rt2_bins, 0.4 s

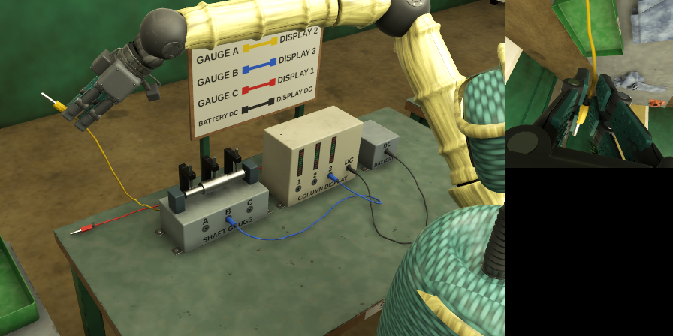R 784 207 1348, 55 48 -68, -66 75 0, 12. Base. Camera -47 740 1869, 51 -65 -56, -78 -63 2

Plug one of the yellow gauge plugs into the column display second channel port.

0 67 131 142 129 126 114 255 128 128 128
